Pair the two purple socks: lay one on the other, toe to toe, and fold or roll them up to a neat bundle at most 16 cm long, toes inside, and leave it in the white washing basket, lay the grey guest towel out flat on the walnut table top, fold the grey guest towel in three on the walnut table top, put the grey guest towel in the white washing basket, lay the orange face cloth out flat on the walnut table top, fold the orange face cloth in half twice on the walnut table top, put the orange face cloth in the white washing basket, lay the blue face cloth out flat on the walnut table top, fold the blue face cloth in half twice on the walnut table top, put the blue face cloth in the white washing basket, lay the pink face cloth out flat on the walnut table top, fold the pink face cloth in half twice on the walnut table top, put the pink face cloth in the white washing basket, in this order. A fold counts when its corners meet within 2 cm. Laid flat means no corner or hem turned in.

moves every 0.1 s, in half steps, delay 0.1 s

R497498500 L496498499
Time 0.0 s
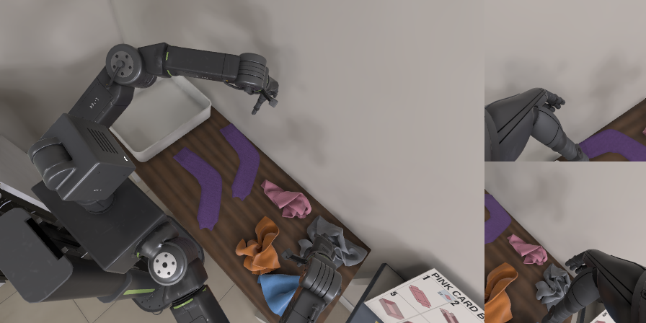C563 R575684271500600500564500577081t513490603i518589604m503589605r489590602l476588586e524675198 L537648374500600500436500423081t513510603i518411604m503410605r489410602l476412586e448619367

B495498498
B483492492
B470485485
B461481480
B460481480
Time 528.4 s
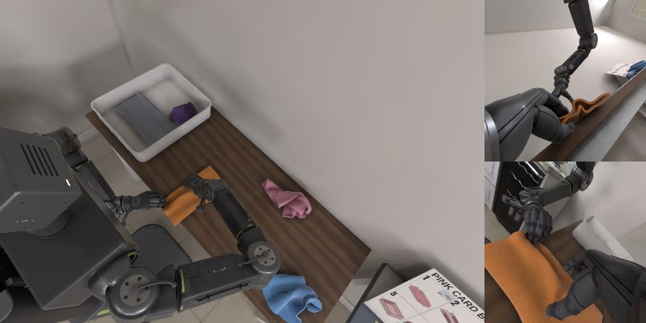C563 R483745333496600503420495560058t513505605i517575606m504576605r489575602l477576591e537677258 L452756321587547512453588493005t514467603i517450605m503451605r489454602l477453592e365711361

R508484466510520513500m500498500 Li500507498
R510486457512524514500t500502500r500497500l500498500e511494426
R509488449514530515500t500507500i500497500m500498500l500499500
R508488443516532515500t500503500i500496500m500496500r500498500l500498500 Lm500504499r501501500
R502490441518534516500t500499500i501500500m500499500
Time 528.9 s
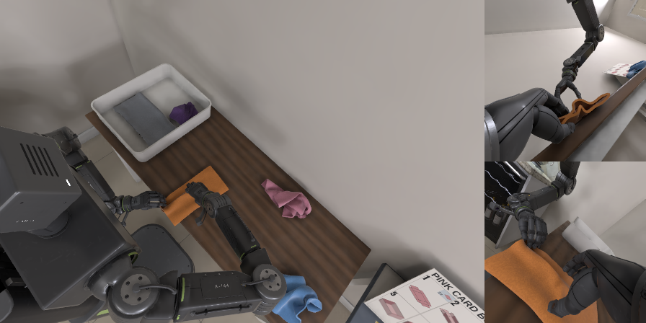C563 R485742323487598516437479575050t513509605i517572606m504572605r489572602l477573592e539677241 L452756321587547512453588494004t514468603i518450605m503451605r489454602l477453592e365711361

R502490441521536516500t500504500i500497500m500497500r500498500l500498500 Lt500488496i499507497
R495494444521536516500t500500499i500498500 Li499508497r500501500
R491496446522534514500t500501500i500499500m500499500r500497500l500498500 Ll500501500
R486498452523532513500t500507500i500496500m500497500r500498500
R480502457524530511500t499500500i500500499m500499500r500498500l500498500
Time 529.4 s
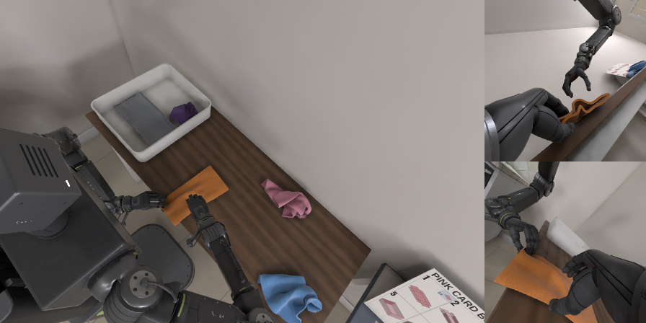C563 R483740311483592536461460583043t513513605i517569605m504569605r489569602l477570592e531684216 L452756321587547512453588494004t514467603i517450605m503451605r490455603l477454592e365711361

R474506458523530510500t500504500i500498500m500498500
R470512457524530508500t500499500i500498500m500498500r500498500l500498500
R467516455525530507500t500503500i500498500m500499500
R465522453525530507500t501508499i500496500m500498500r500497500l500498500
R466526452526530505500t500500499i500499500m500499500r500498500
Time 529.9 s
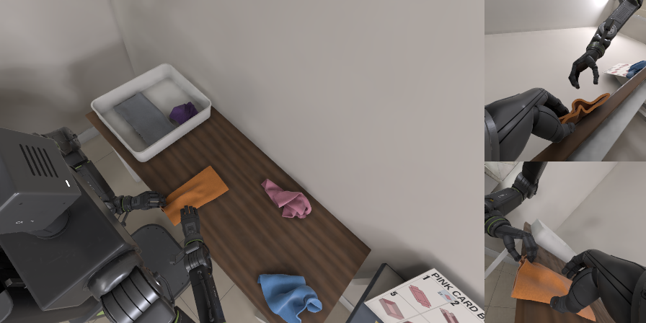C563 R476742303487582556482442580036t513518604i517565605m504567605r489566602l477567592e508696194 L452756321587547512453588494004t514467603i517450605m503451605r490455603l477454592e365711361

R466530452525532504500t500504499i500497500m500497500r500498500l500498500
R469534454526530502500t500497500
R471534458524528501500t500502500i500499500m500499500r500498500
R477536468524526501500t500507500i500496500m500499500l500499500
R482534477523524500500t500500501i500499500l500499500
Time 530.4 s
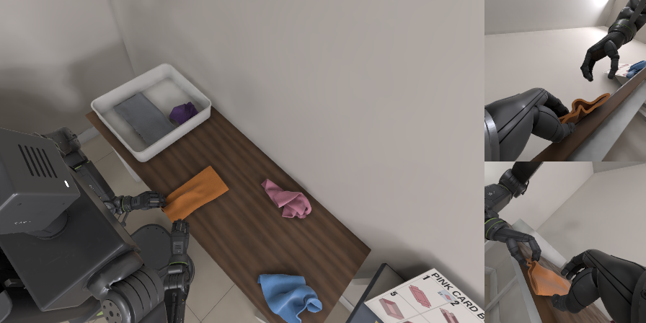C563 R470748294498569573499427569030t513521604i517562605m504565605r489563602l477565592e473701181 L452756321587547512453588494004t514467603i517450605m503451605r490455603l477454592e365711361

R487532488523520500500t500503500i500497500m500497500
R490530497521516498500t500496500i501500500r500499500l500499500
R490530507521514498500i501500500
R488530513518510499500i500501500
R489524514516508499500
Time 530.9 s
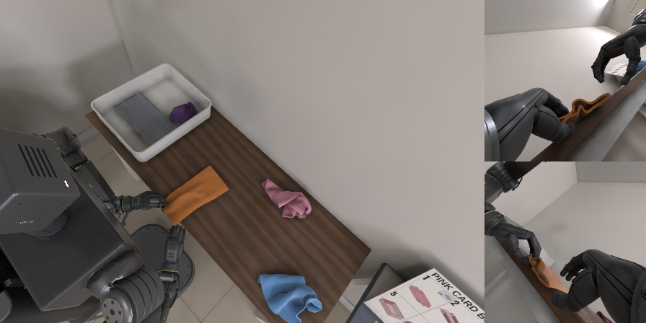C563 R467755295507556583505417555033t513517604i518562605m504562605r490562602l477564592e456706186 L452756321587547512453588494004t514467603i517450605m503451605r490455603l477454592e365711361

R492516511510504500500
hold
R500504503
hold
hold
R500500500
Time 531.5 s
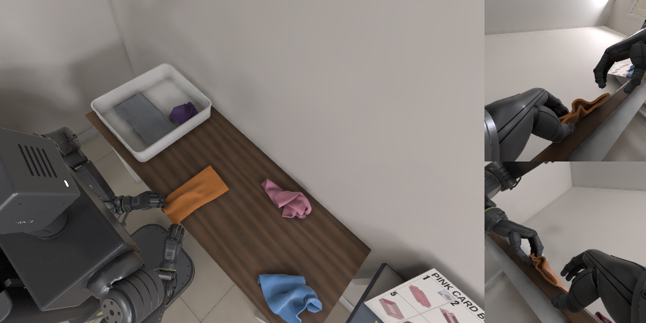C563 R467756296509553584506415553033t513517604i518562605m504562605r490562602l477564592e454709189 L452756321587547512453588494004t514467603i517450605m503451605r490455603l477454592e365711361

hold
hold
R502502501
hold
hold
R502500501
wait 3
R500500503
R501502506
R503502512503500500500t500501500
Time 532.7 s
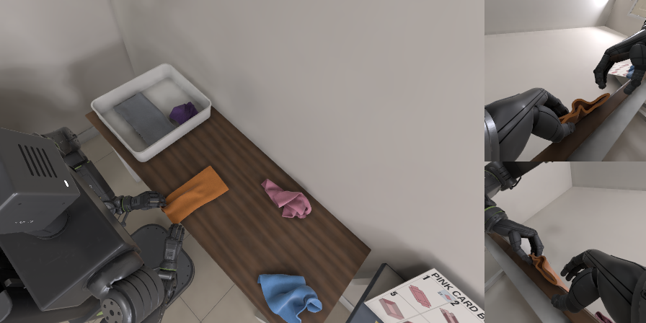C563 R467756296509553584506415553033t513517604i518562605m504562605r490562602l477564592e454709189 L452756321587547512453588494004t514467603i517450605m503451605r490455603l477454592e365711361

R504502515t500500501r500499500l500499500
R506502519503500500500t500505500i500498500m500499500
R504502521503500500500t500501500i500499500l500499500e492514517
R503504520503500500500i500499500e492516517
R503504520506500499500t500499500i500499500m500498500r500499500l500498500e494514518
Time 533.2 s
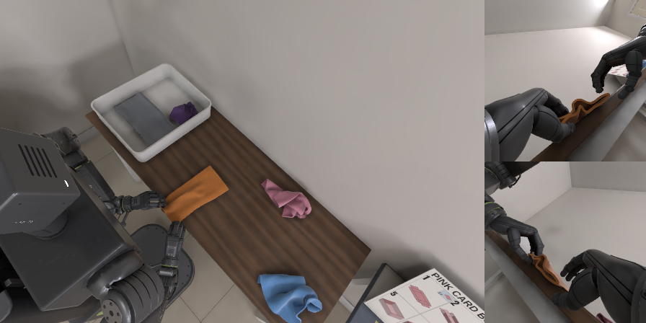C563 R468757300509551586506414551029t513519604i518561605m504561605r490561602l477563592e453712193 L452756321587547512453588494004t514467603i517450605m503451605r490455603l477454592e365711361

R503504520506500499500t500505499i500498500m500499500e500514517
R503504520506500499500t500502500m500498500r500497500l500498500
R501504518506500499500t500503500
R499502514t501507498i500496499m500497499r500494500l500494500
R500500510t500499500i500499500m499500500r500497500l500496500
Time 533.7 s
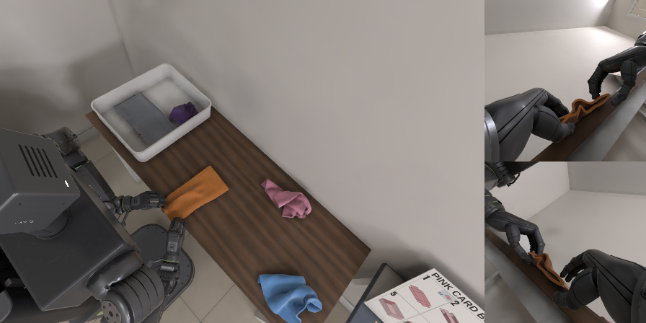C563 R468758305509547588505412547022t513523604i518558605m504558605r490557602l477559592e453715197 L452756321587547512453588494004t514467603i517450605m503451605r490455603l477454592e365711361

Rt500503500i500498500m500499500r500496500l500495500
R502498504t499498501i500500501r500499500l500499500
R502496504r500498500l500498500
R502496504t500505499i500497499m500498500r500497500l500498500
R500494503t500504500i500495499m500496500
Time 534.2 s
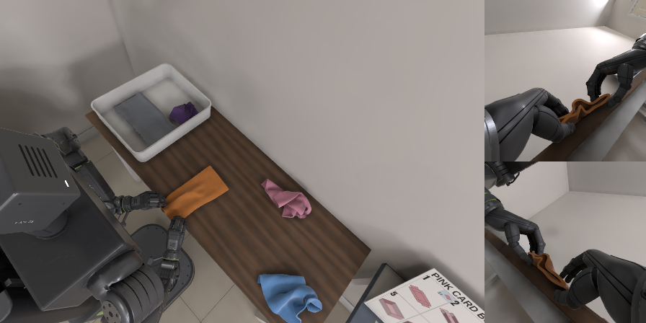C563 R468757306509547588505412547021t513523604i518557606m504557605r490554602l477555592e453716197 L452756321587547512453588494004t514467603i517450605m503451605r490455603l477454592e365711361

Ri500495500m500496500l500498500
R500496500t500501501m500496501l500499500
R502498501t500503500i500499500m500499500r500497500l500497500
R502498501t501510497i500496498m500497499r500496500l500496500
Rt501514495i500493498m500496498r500496500l500496500
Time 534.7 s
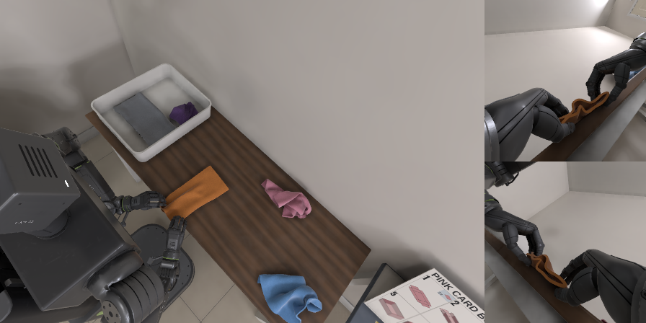C563 R468756306509547588505412547011t513529604i518551605m504552605r490550603l477552592e453715197 L452756321587547512453588494004t514467603i517450605m503451605r490455603l477454592e365711361

Rt501511497i500495499
Rt500503499i500498500m500499500
hold
Rr500498499l500499500
hold
hold
Ri500497499
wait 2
Rt500504499
hold
Rt500505499i499497499m500499500
hold
Ri499496499
Rt500507498i500495499r500499500
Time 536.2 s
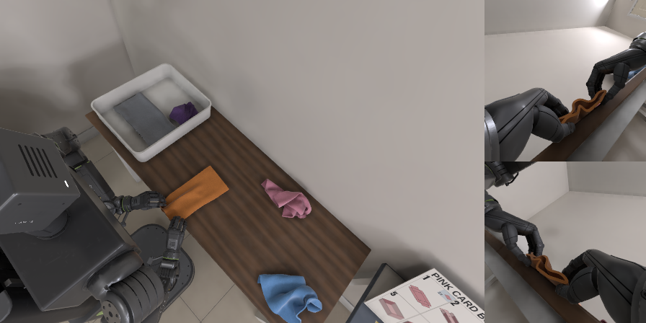C563 R468756306509547588505412547004t514533604i518550605m504549605r489546602l476547592e453715197 L452756321587547512453588494004t514467603i517450605m503451605r490455603l477454592e365711361

Rt500508497i500494498m500498499
R502498501t500511496i500492498m500497499l500499500 L500500503
R502494501498500503500t501512495 L499496504499500502500
R503490500495502504500 L497490508496498505500
R501484498491502506500r500498500 L493482512494498511500
R502480497488502506500i499492497 L490478513493498512500
R501482496490500507500t500509497i499493498 L490482510494500511500t500491497i500507498r500501500
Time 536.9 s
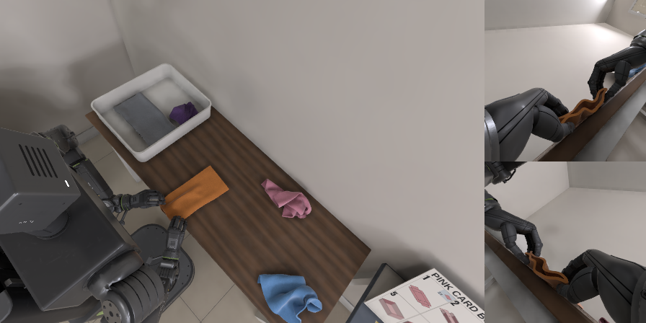C563 R468754306508551585508414551003t513534603i518550605m504549604r489545603l476547592e453713194 L451754323585552512449585491003t514466603i517450605m503452605r490455603l477454592e362708363

Rt500504499i500496499m500499500 L494488505t500496499i500505499m500501499
R500494497t500503499 L498494503499500502500t499497499
Rt500504499l500499500
hold
hold
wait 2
